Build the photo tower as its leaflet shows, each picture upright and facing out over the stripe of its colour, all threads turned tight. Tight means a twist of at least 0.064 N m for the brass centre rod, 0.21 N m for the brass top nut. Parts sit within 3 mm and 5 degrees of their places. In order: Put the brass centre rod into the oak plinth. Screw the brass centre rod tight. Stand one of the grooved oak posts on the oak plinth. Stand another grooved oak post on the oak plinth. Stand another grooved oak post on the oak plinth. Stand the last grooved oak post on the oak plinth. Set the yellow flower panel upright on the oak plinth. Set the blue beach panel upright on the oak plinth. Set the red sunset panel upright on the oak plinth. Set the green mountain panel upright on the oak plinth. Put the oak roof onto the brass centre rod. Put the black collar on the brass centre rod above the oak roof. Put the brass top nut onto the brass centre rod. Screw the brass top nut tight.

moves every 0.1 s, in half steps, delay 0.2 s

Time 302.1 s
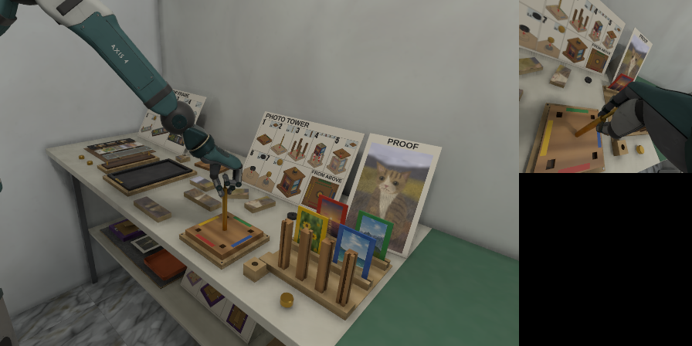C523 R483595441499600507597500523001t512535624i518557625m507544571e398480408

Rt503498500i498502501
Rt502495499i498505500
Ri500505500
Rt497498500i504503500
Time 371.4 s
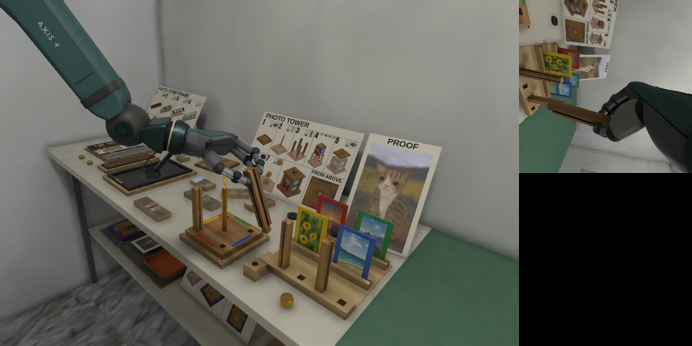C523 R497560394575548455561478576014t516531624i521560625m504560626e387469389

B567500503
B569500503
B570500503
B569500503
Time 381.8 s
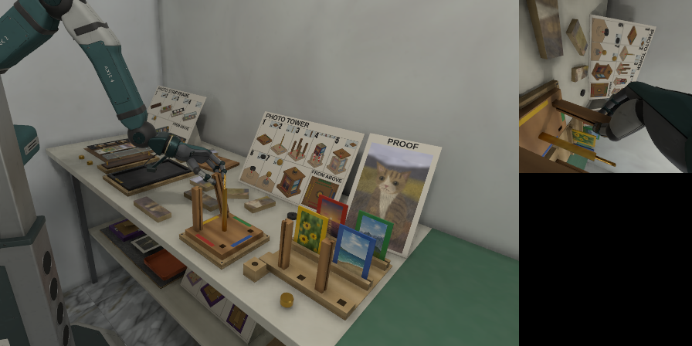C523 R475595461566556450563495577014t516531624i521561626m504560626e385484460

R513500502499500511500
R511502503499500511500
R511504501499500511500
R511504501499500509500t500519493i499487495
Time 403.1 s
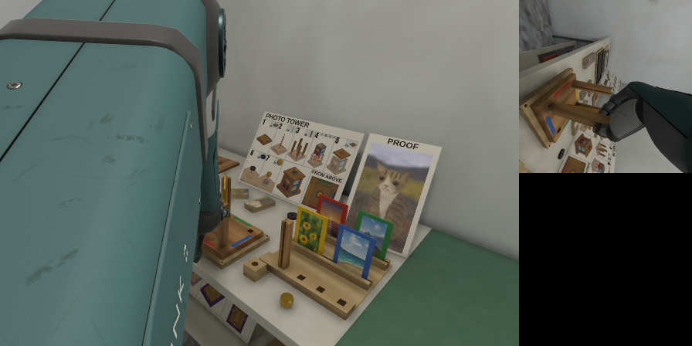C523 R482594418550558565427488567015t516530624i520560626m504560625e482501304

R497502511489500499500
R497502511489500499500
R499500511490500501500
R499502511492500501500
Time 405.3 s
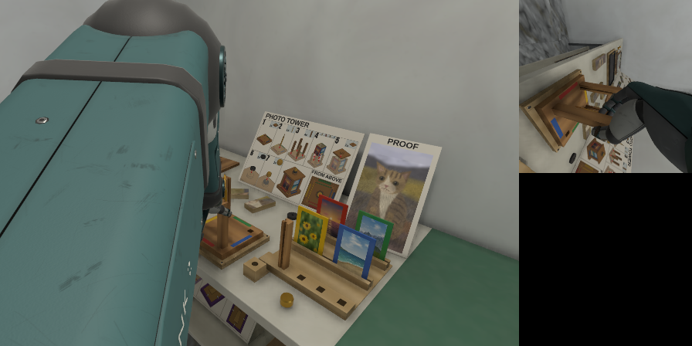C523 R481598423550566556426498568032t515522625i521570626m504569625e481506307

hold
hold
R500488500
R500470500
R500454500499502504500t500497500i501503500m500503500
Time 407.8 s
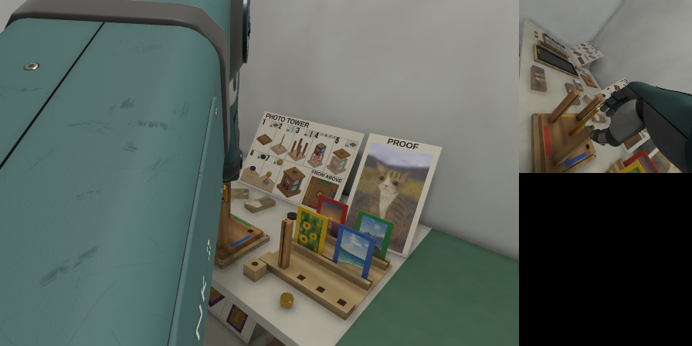C523 R482585423496592539506462592040t515520624i522574626m504574625e486498303

R502498499501520531500
R504500499501520531500
R504500499501520531500
R504500499502520533500
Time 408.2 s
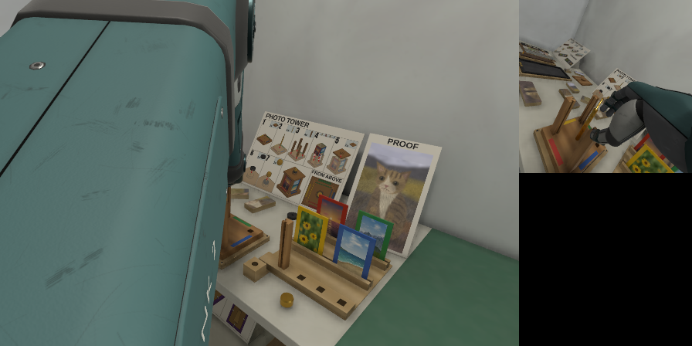C523 R482584423478588541531466589040t515520624i522574626m504574625e486498303

R504500499502520533500
R504500499501520531500
R504500499501518531500
R504500499501520531500
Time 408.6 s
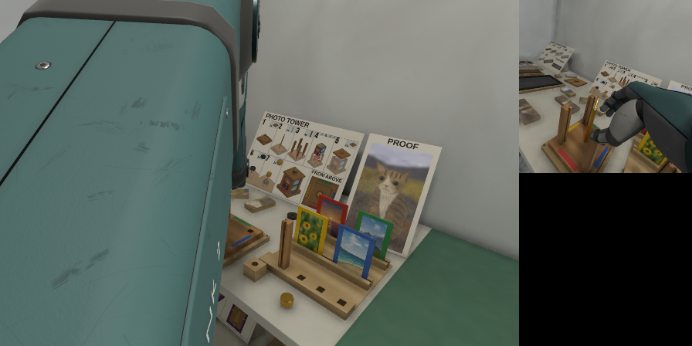C523 R482584423465581546550475583040t515520624i522574626m504574625e487498303

R503500497502520533500
R503500497502518533500
R502500499501518531500
R502500499502516527500
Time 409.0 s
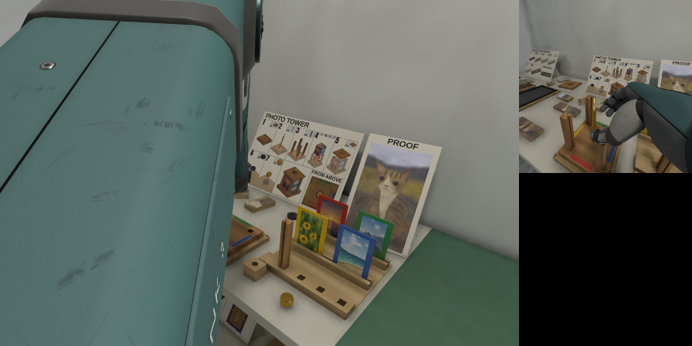C523 R482584423453571553566488574040t515520624i522574626m504574625e487498303

R502502499502512520500
R502500499500506513500
R500500500499502504500
hold
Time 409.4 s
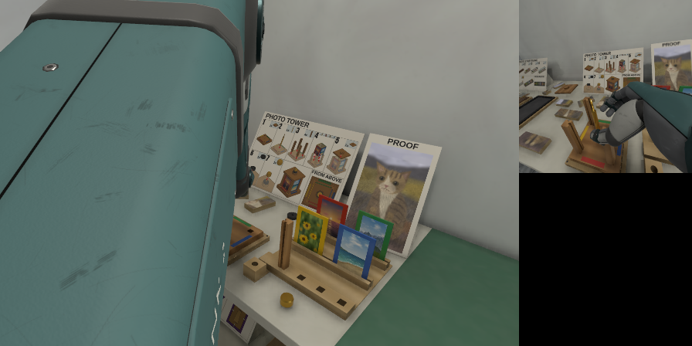C523 R482584423449564557572496569040t515520624i522574626m504574625e488498303

hold
B496500500
B485500500
B470500500
R508498498 B456500499
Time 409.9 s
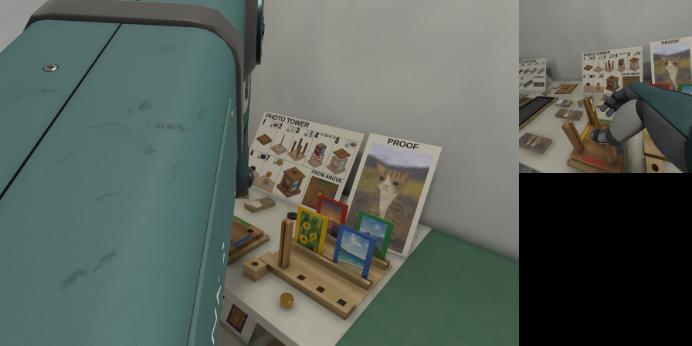C523 R483584423449565557572496569040t515520624i522574626m504574625e490498302

B447500498
B442500498
B442500499
B448500499
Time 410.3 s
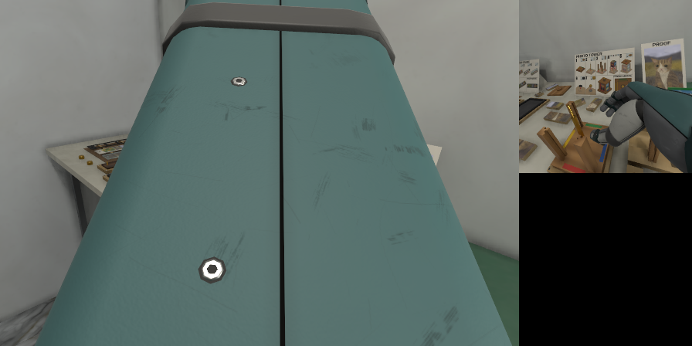C523 R505584419449564557572497569040t515520624i522574626m504574625e510498299

B458500499
B472500499
B487500500
hold
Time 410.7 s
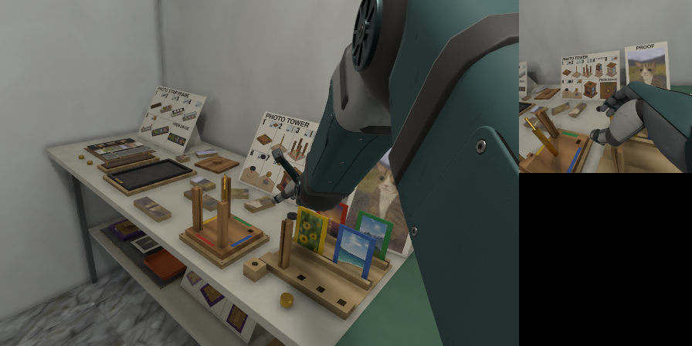C523 R523584415449564557572497569040t515520624i522574626m504574625e528498295

hold
hold
hold
R497512490 B500500500
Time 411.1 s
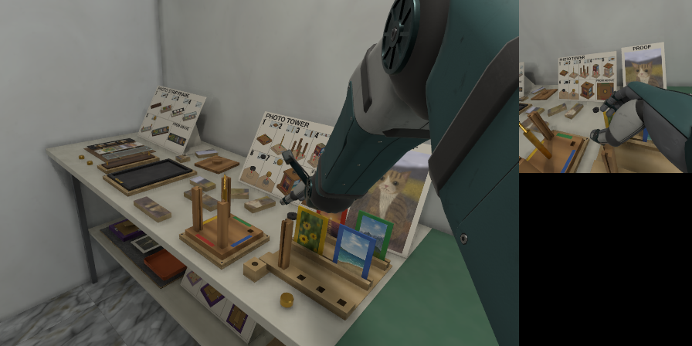C523 R524584415449564557572496569040t515520624i522574626m504574625e529498295

R492526482499498498500
R491540471497498499500
R492548469497498499500
R492548475
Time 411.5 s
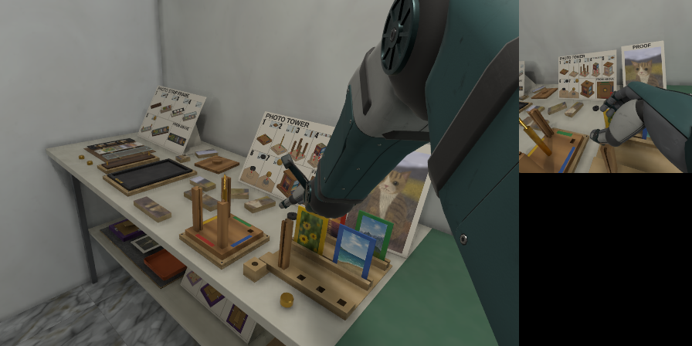C523 R523587412449565556572496569040t515520624i522574626m504574625e529499295

R495542485
R498534492
R499528496
R500516500
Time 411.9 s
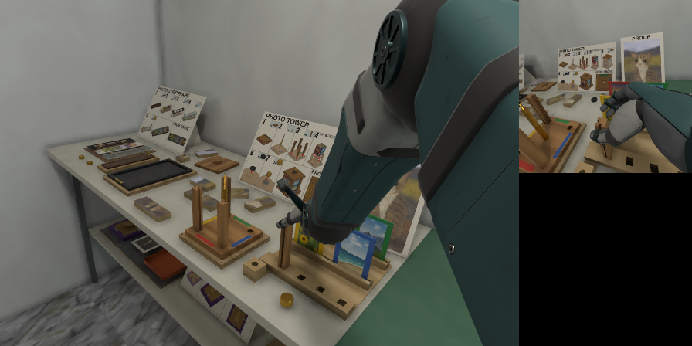C523 R522597408449566555571497570040t515520624i522574626m504574625e528502297

hold
hold
Rt500506500i500494500m500495500
hold
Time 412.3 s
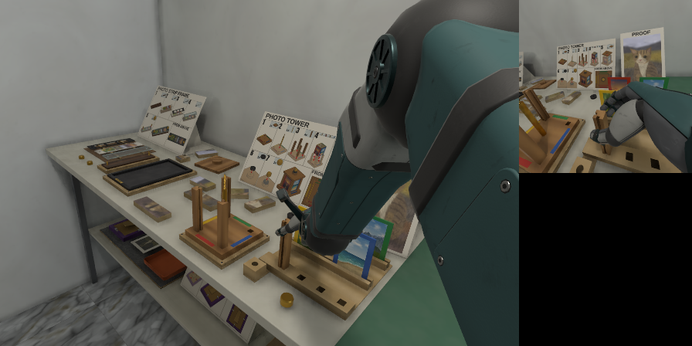C523 R522600408449566556571497570040t515520624i522574626m504574625e528504298

Rt500506500i500494500
Rt500505500i500493500m500495500
Rt500504500i500494500
Rt500504500i500493500m500495500
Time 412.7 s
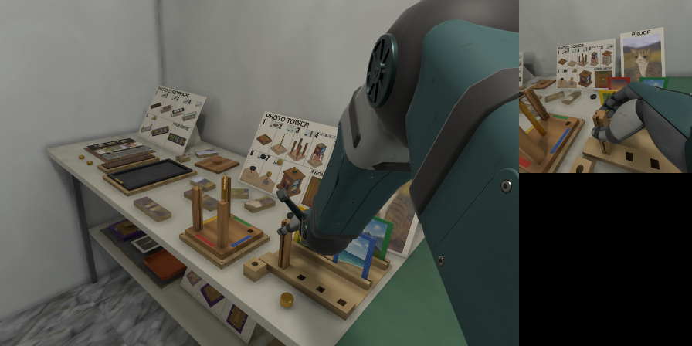C523 R522600408449566555571497570027t515526624i522567626m504568625e529504298

Rt500505500i500493500m500495500
Rt500505500i500493500m500495500
Rt500500499i499498499m500495500
Rt500503499i499495499m501500500
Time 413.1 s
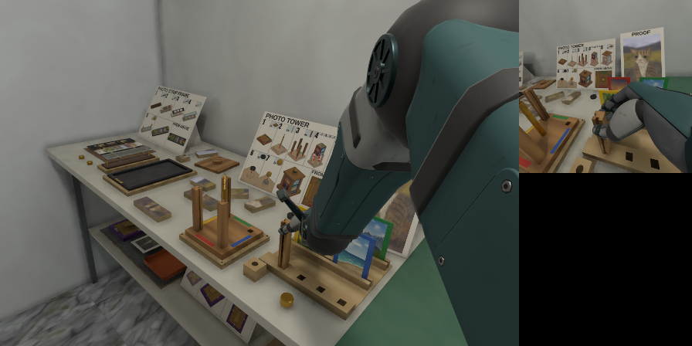C523 R522600408449566556571497570017t515529625i522560627m504562625e528504298

Rt501511497i499492497m500499499
Rt502519495i499488496m500497498
Rt502523493i499485494m500494497
hold
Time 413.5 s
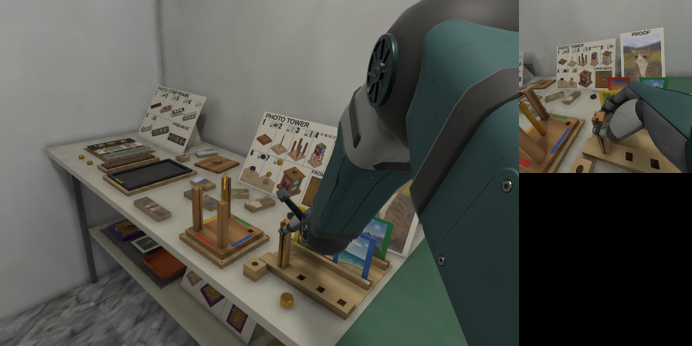C523 R522600408449566555571497570015t515530624i521559626m504561625e528504298

Ri499484494
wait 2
R500484500
R499466503502500499500
R497454509510500499500
R493452517519500500500
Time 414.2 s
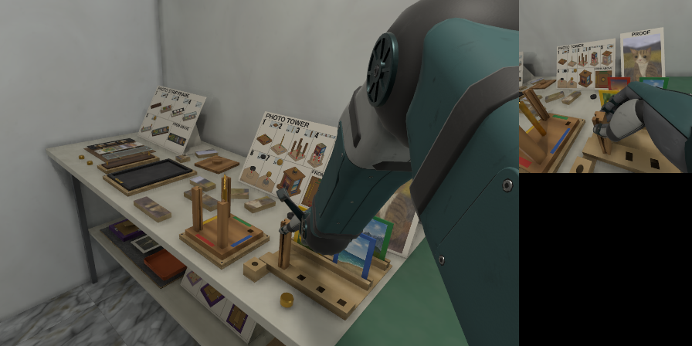C523 R522598408449566555571497570015t514530625i521559626m504561625e528501297

R491460526527500500500
R491466530532500500500
R491476526528500502500
R493482519521500502500
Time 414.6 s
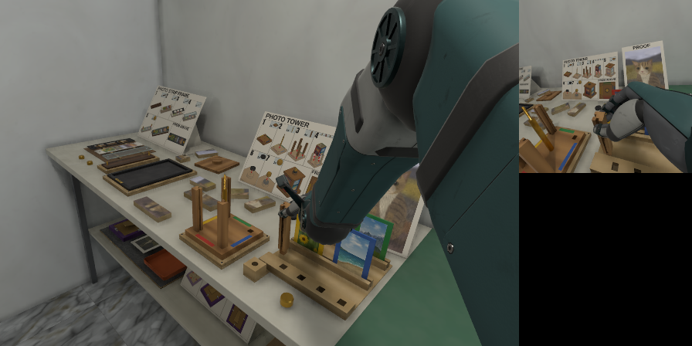C523 R521587413448555566571484569015t514530625i521559626m504561625e528502297

hold
hold
R500500500502500499500
hold
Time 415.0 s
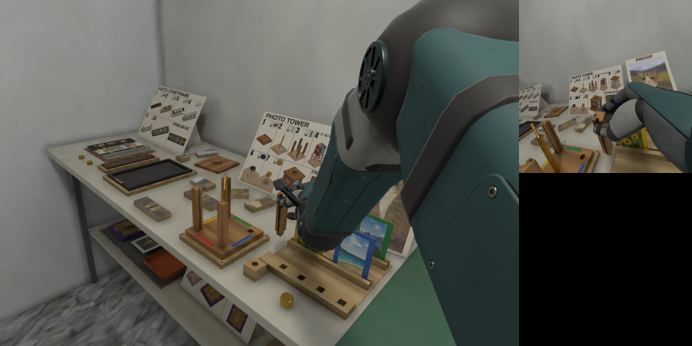C523 R520585416448548571571479567015t514530625i521559626m504561625e527505298

hold
B501500500
B509500497
B524500491
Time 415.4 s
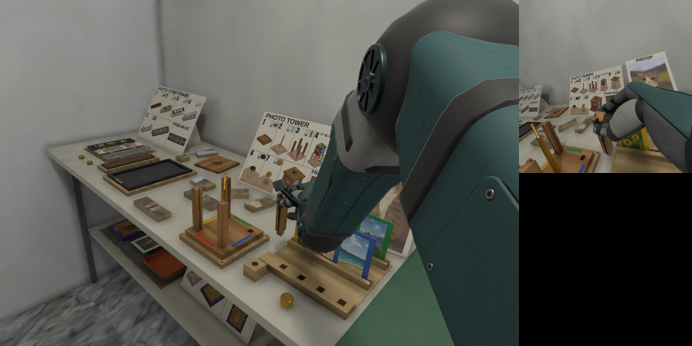C523 R520585416448547571571478567015t514530625i521559626m504561625e527505298

B540499486
B550499483
B551499483
B543499485
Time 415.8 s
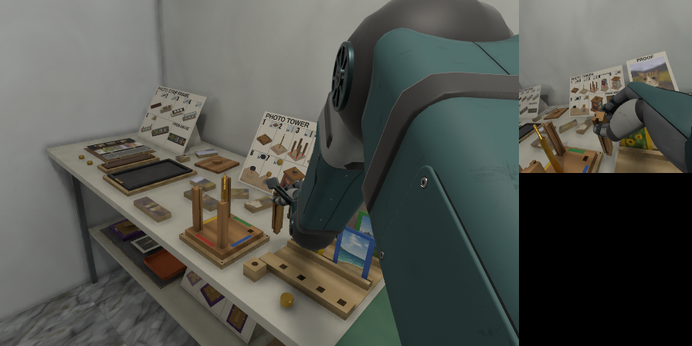C523 R514585419450547573573478565015t514530625i521559626m504561625e516505302

B529500490
hold
hold
hold
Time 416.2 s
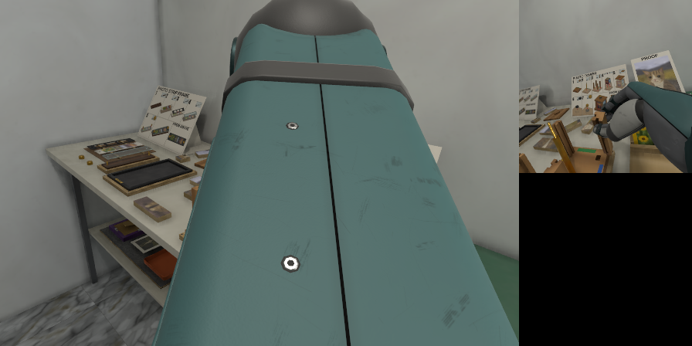C523 R505585423453548574575478562015t514530625i521559626m504561625e506505305

hold
hold
hold
Rt504521493i500485494m500495498
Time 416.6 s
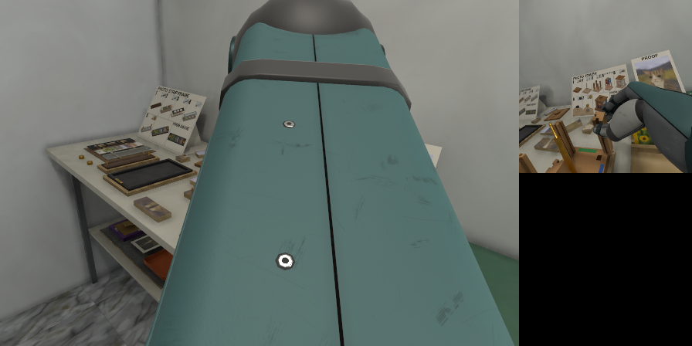C523 R506585423453547574575478562015t514530625i521559626m504561625e506505305

hold
hold
R492506513501500502500
R486514528501498504500
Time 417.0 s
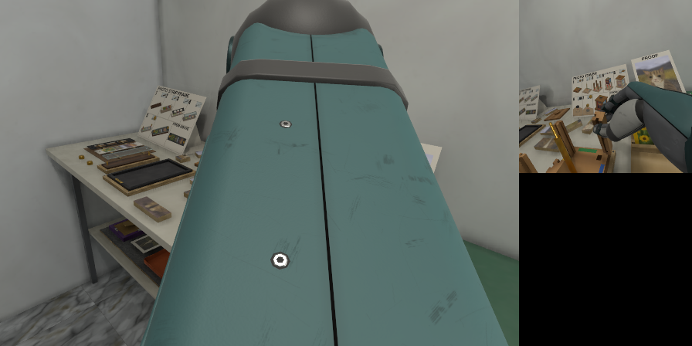C523 R506585423453547574575478562015t515530625i522559626m504561625e506505305

R479522540499498504500
R478524543499498504500
R484524530501498504500
R492522515
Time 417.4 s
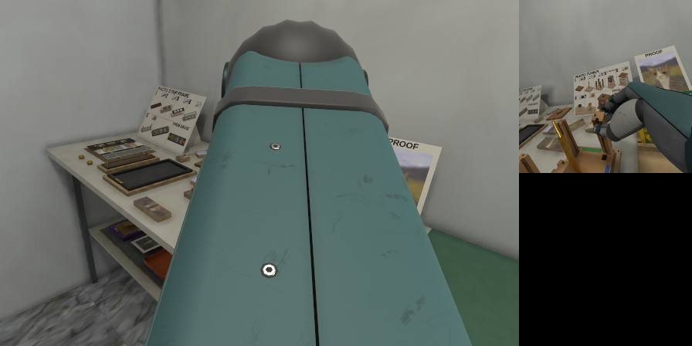C523 R503588429450546573575480563015t515530625i522559626m504561625e505513309

R497514505
hold
hold
hold
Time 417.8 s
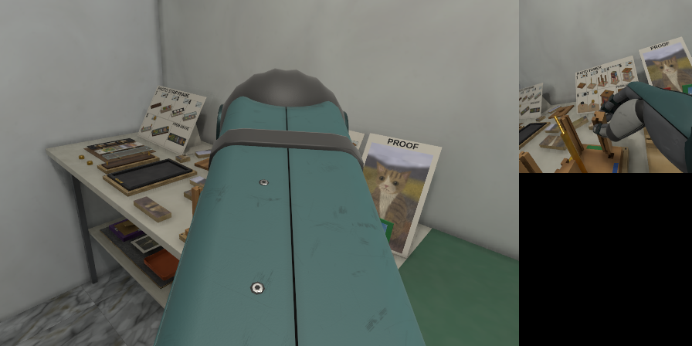C523 R501592433449545573575480563015t515530625i522559626m504561625e504517310

hold
R500502500498500501500
R501506502496500501500
R503508501496500499500
R503508501
R502506499
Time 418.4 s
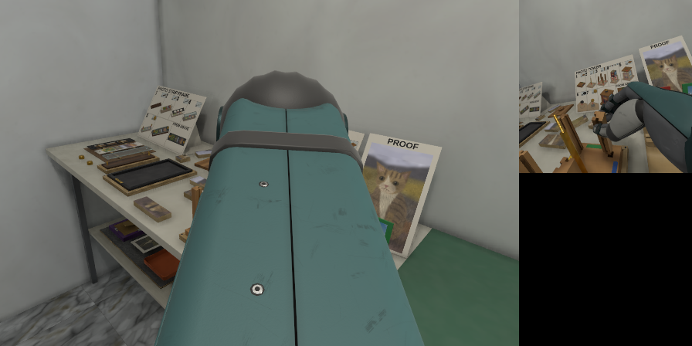C523 R501593433449546573575482564015t515530625i522559626m504561625e504518310

R501504497
hold
R499502498
R499500496
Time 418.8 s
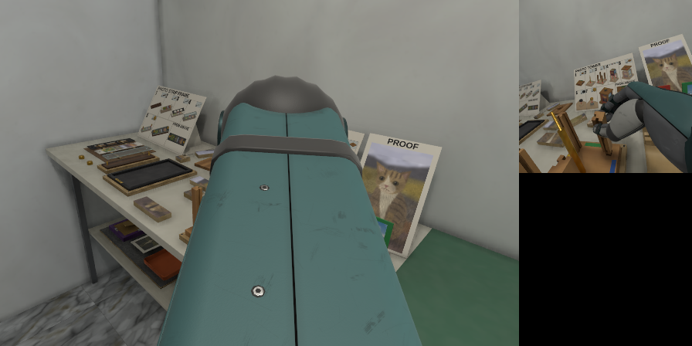C523 R501594433450547572575482564015t515530625i522559626m504561625e504518310

R499500496498500501500
R500498500496500501500
R502498506492500501500
R501496510490500501500
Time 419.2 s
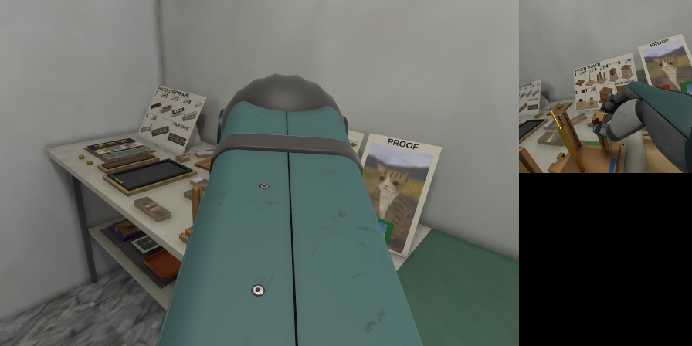C523 R501594432450548572575483564015t515530625i522558626m504561625e504518310

R502496512490500501500
R500496513490500501500
R502498512487500500500
R502498512487500500500t505522493i498486495
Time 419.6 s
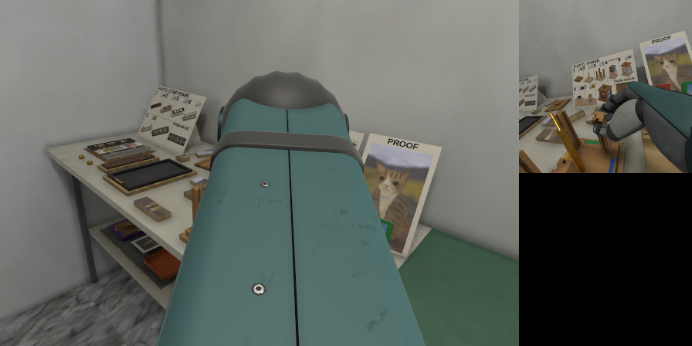C523 R501594434449552569575487565015t515530625i522558626m504561625e504518310

R502498512490500501500
R502498512490500501500
R502500512490500501500
R502500512489500499500
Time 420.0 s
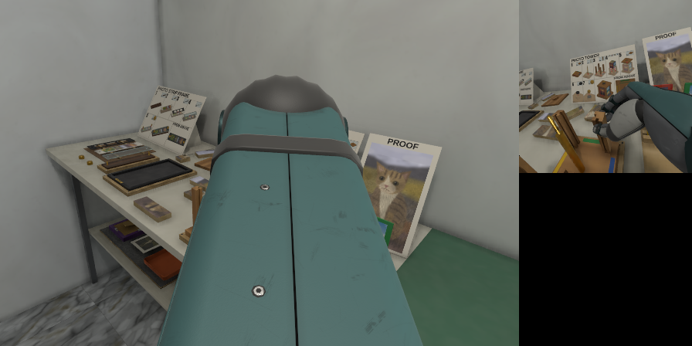C523 R502594437449558564575494566015t515531625i521559626m504561625e504519310

R499500511489500499500
R499500511490500501500
R501504510490500501500
R501506510492500501500
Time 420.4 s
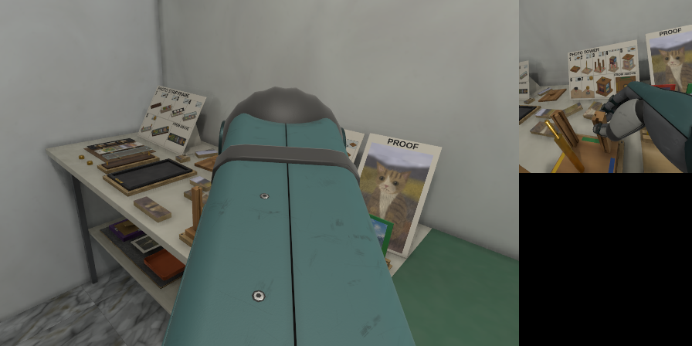C523 R502594439449562560575498566015t515531625i521559626m504561625e504521311

R501504510492500501500
R500506506
R499508504
R499508503
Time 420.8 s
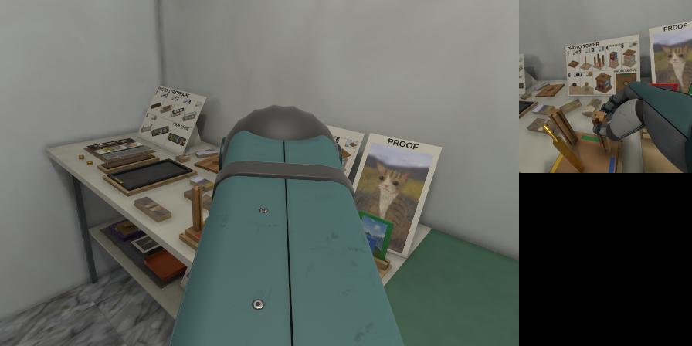C523 R502596441449566556575503566015t515531625i521559626m504561625e504525312

R499508503
R501506502
R500506500
hold
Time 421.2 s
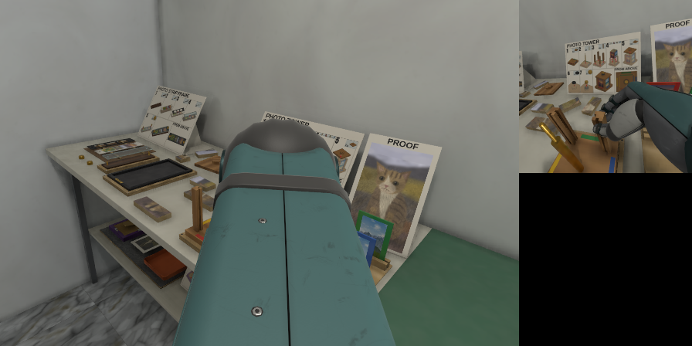C523 R502597442449565556575502566015t515531625i521559626m504561625e504528312

hold
hold
R500500500
Rt503521492i499485494
hold
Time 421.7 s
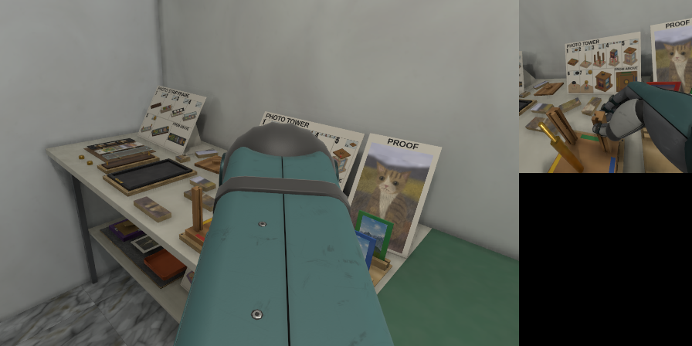C523 R502597442449565556575502566015t516531625i521559626m504561625e504528312

hold
Rt502513496i499491497m500497499
Rt500502500i500499500m500499500
Rt500498500i500502500m500502500
Rt500497500i500504500m500504500
Rt500493500i500511500m500508500
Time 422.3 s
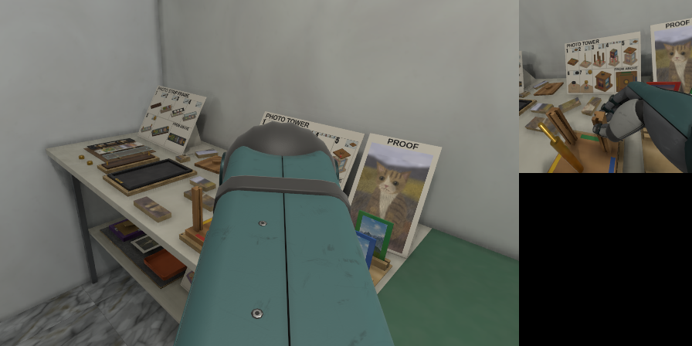C523 R502597442449565556575502566017t515529625i522560626m504561625e504528312

Rt500491500i499513499m500509500
Rt500495500i500508499m500506500
Rt500499499i500502499
Rt500501500i500499500
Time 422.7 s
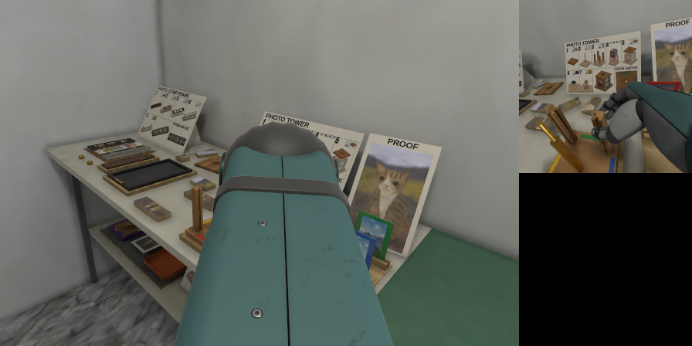C523 R502597442449566556575503566035t515521625i521572625m504571625e504528312

Rt500501500
R500494500
R500484500
R506470498502500499500t500505500i500495500m501496500
R521462493504502499500
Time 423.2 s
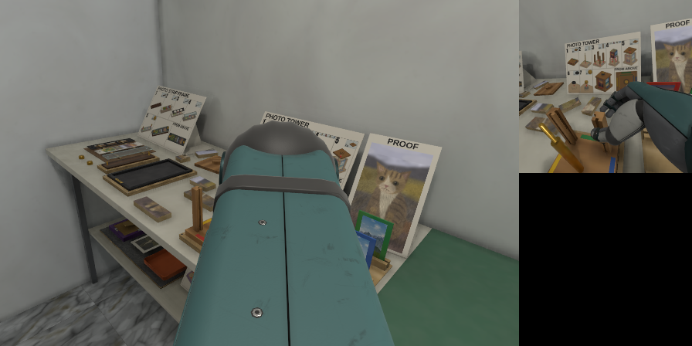C523 R502595442449565556575502566034t515522624i521571625m504571625e504527312

R539462490506504498500t500505500m500496500
R550472486508506499500t500503499i500498499m500499500
R550482486508506499500t500501500i500499500m500499500
R539490490508504498500t500504499i500497499
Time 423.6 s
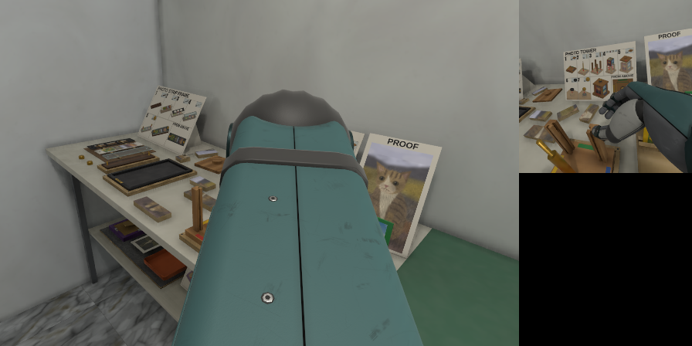C523 R509589440451563560577499564024t515528624i521566625m504567625e507519310

R527494493506504498500t501509498i500493499m500497500
R514496498502502499500t500499500i500501500m500499500
Ri500503501
hold
